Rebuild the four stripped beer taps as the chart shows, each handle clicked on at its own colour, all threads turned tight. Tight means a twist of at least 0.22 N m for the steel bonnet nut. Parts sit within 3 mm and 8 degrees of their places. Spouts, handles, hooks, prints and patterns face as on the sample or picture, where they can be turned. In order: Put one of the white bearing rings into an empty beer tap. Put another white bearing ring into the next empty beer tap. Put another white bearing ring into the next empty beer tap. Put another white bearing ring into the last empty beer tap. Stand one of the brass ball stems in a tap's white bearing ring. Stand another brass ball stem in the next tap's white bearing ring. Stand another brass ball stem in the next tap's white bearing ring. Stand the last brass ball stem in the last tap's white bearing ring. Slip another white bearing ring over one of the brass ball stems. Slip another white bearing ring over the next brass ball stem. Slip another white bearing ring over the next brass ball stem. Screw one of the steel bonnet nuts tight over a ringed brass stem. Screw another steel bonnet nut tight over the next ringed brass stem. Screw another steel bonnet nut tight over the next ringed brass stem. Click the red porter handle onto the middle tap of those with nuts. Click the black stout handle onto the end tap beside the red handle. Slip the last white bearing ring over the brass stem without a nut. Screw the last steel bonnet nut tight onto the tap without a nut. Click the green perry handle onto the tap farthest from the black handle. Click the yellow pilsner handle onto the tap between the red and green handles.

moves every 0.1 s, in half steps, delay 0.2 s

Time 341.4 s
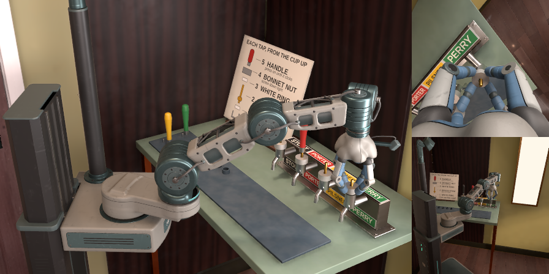C527 R594709586500600500414500449033t500475657i526500657m500526657r474500657e534653572

R500510500i485502493r516502493
R500498500i485502493r516502493
Ri485502493r516502493
R500500500i485502493r516502493
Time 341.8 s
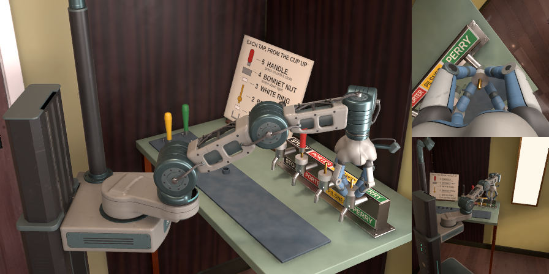C527 R594711586500600500414500449032t500474657i525500657m500526656r474500657e534655572

Ri485502493r516502493
Ri485502493r516502493
Ri485502493r516502493
Ri485502493r516502493
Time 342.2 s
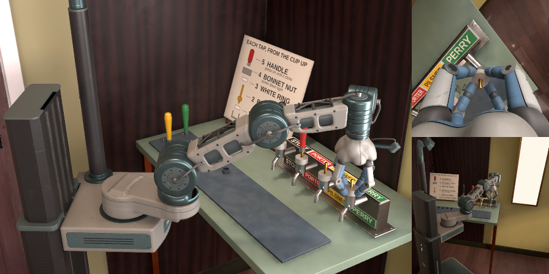C527 R594711586500600500414500449033t500475657i526500657m500526657r474500657e534654572

R503500500i485502493m499484493r516502493
R501502502i485502493m499484493r516502493
Ri485502493m499484493r516502493
R497500503i485502493m499484493r516502493
R496502501i485502493m499484493r516502493
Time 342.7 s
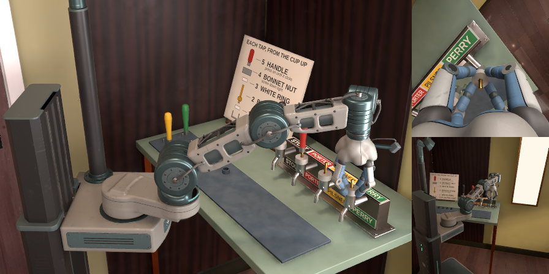C527 R594711586500600500414500449033t500474657i526500657m500526657r474500657e535655572

R497502500i484502493m499484493r516502493
R497502497i485501493m499484493r516501493
R499502496i485501493m499484493r516501493
Ri485501493m499484493r516501493
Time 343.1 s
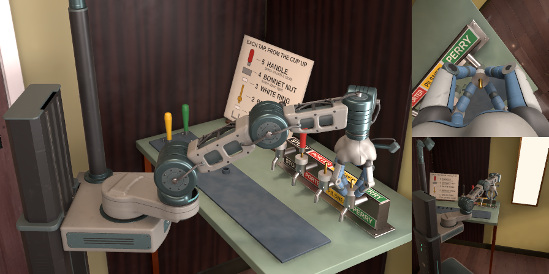C527 R594711586500600500414500449033t500474657i526500656m500526657r474500657e534655571

R502500499i485501494m499484493r516501493
R503498500i485501494m499484493r516501493
R504500502i485501494m499484493r516501493
R503500503i485501493m499484493r516501493
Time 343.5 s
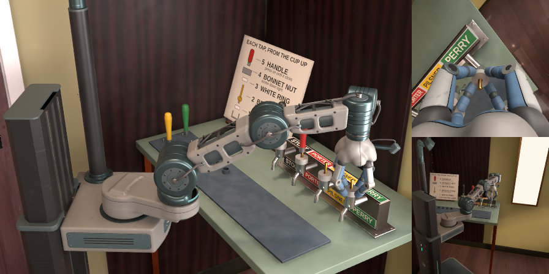C527 R594711586500600500414500449033t500474657i526500657m500526657r474500657e535655571

Ri485501493m499484493r516501493
R501504502i485501493m499484493r516501493
R500506503i485501493m499484493r516501493
R501506502i485501494m499484493r516501493e497508493
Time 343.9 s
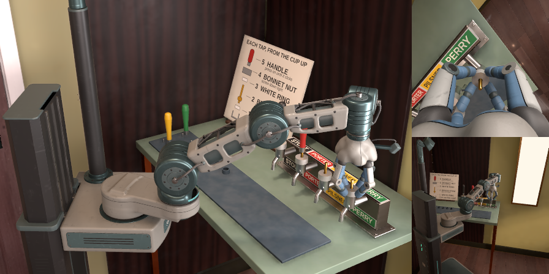C527 R594711586500600500414500449032t500475657i526500657m500526657r474500657e535655572

R501506502i485501494r516501493
R500508500i485501494r516501493
R501510502i485501493r516501493
R501500502i485501493r516501493
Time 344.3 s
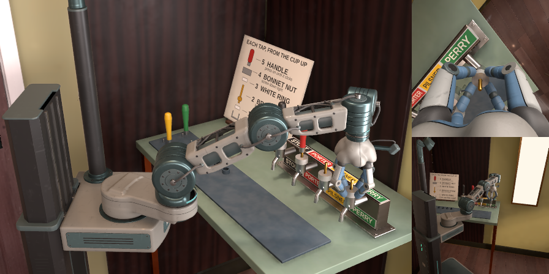C527 R594712586500600500414500449032t500475657i526500657m500526657r474500657e534656570

Ri485502493m499484493r516501493
Ri485502493r516502493
Ri485502493m499483492r516502493
Ri485502493m499483492r516502493
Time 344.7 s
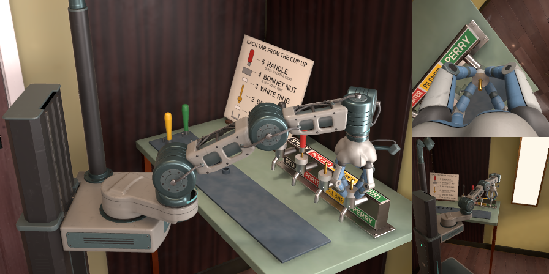C527 R594712586500600500414500449032t500475657i526500657m500526657r474500657e534656571

Ri485502493m499483492r516502493
R501502502500516500500i485502493m499483492r516502493
R503502503500558500500i485502493m499483492r516502493
R503502503500594500500i485502493m499483492r516502493
R501502502500608500500t500508497i485502493m499483492r516502493
R501502502500610500500i485502493m499483492r516502493
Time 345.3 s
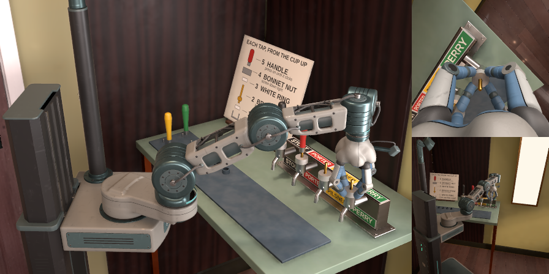C527 R594712586500600500406500466032t500475656i526500657m500526657r474500657e534656570

R503502503500610500500i485502493m499483492r516502493
R503502503500610500500i484502493m499483492r516502493
R503502503500610500500i484502493m499483492r516502493
R503502503502610499500i484502493m499483492r516502493
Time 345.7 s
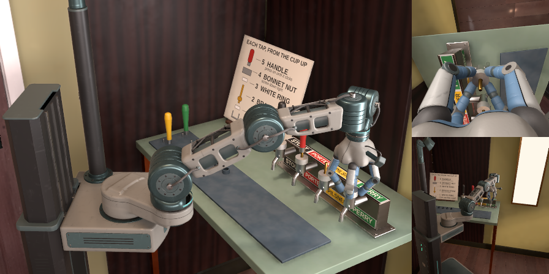C527 R594712586500600500415500553032t500475657i526500657m500526657r474500657e530656569

R503502503502608499500i484502493r516502493
R503502503500608500500i484502493r515502493
R503502503500610500500i484502493r516502493
R503502503500610500500i484502493r516502493
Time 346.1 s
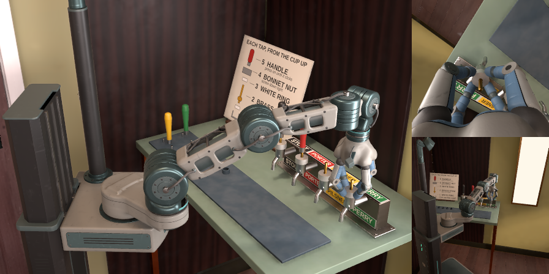C527 R594712586500600500471500596032t500475657i526500657m500526657r475500657e528656569

R503502503502610499500i484502493r516502493
R503502503500610500500i484502493r516502493
R503502503500610500500i484502493m499484493r516502493
R503502503499608498500i484502493r516502493e497514503
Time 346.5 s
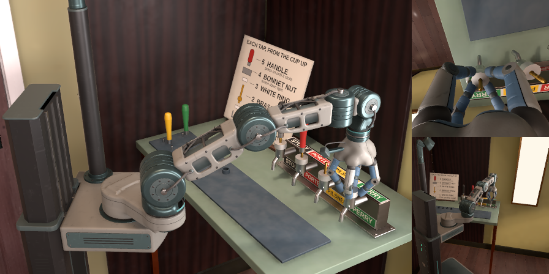C527 R594712586500600500559500581032t500474657i526500657m500526656r474500657e525655571

R503502503499608498500i484502493r516502493e501534502
R503502503500610500500i485502493r516502493e502534506
R503502503502610499500i485502493r516502493e501518507
R503502503500610497500i485502494r516502493e498504501
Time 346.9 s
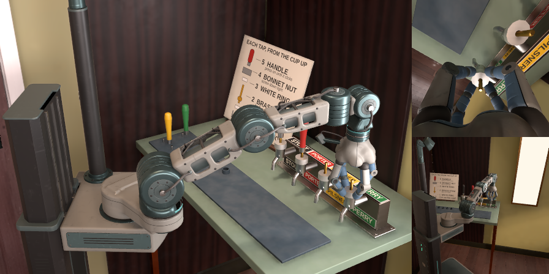C527 R594712586500600500597500523032t500474657i526500657m500526656r474500657e525658571

R503502503499610498500i485502494r516502493e500498500
R503502503500608500500i485502494r516502493e500514500
R501502502500608500500i485502494m499484493r516502493e504514502
R501502502500610500500i485502494m499484493r517502493e498506501
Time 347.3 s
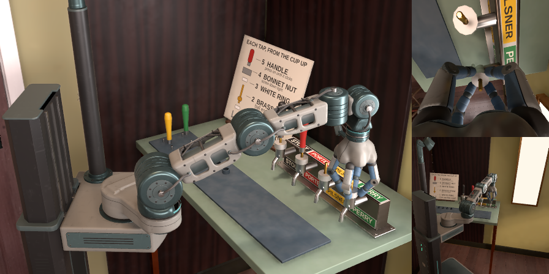C527 R594712586500600500583500444032t500474657i525500657m500526656r474500657e525660572

R503504503500610500500i485502493m499484493r517502492e497498503
R503502503499608498500i485502493m499484493r517502492e497490500
R503502503500608500500i485502493m499484493r517502492e492472509
R501502502500608500500i485502493r517502492
